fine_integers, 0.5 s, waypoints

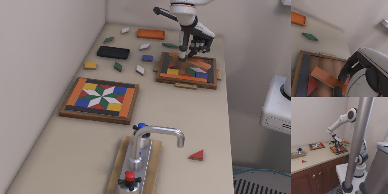R 505 64 61, 0 1 -100, -26 -96 -1, 8, tips 25 45 155, 26 84 157, 9 64 89, -15 61 79, -31 60 72. Base. Camera 167 1438 768, 29 -79 -54, -92 -39 7
50532,6352,6070,-31056,4144,-21,837,2453,4464,15501,2600,8426,15726,930,6435,8882,-1473,6116,7942,-3144,5984,7222,0,0,0

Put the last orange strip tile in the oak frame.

51882,-834,5165,-31409,-1639,19,0,2636,6108,14760,2834,6921,14946,932,6438,8872,-1507,6166,7902,-3080,5975,7223,-29,13,0
